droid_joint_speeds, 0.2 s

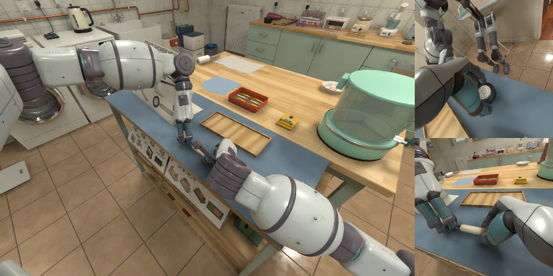R joints 79 21 -74 123 7 -85 116, 611 193 22, 19 61 -77, 95 -30 0, 7, tips 22 37 153, 24 74 155, 9 56 78. L joints 124 56 -103 90 125 -92 -113, 657 324 48, 0 1 -100, 81 59 1, 65, tips 20 -15 153, 34 -101 155, 8 -100 155. Torso joints 362. Base. Head 24 44. Camera 233 33 515, 65 29 -70, 40 -91 0

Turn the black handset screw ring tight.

[0.02, 0.00, 0.02, 0.02, 0.02, -0.02, -0.01, 1.00, 0.000, 0.000, 0.000, 0.000, 0.000, 0.000, 0.000, 0.000, 0.000, 0.05, 0.47, -0.02, 0.35, 0.15, 1.11, 1.53, 0.37, 0.000, 0.000, 0.000, 0.000, -0.008, 0.000, 0.000, -0.012, -0.005, -0.016, 0.000, 0.000, 0.00, 0.00, 0.00]
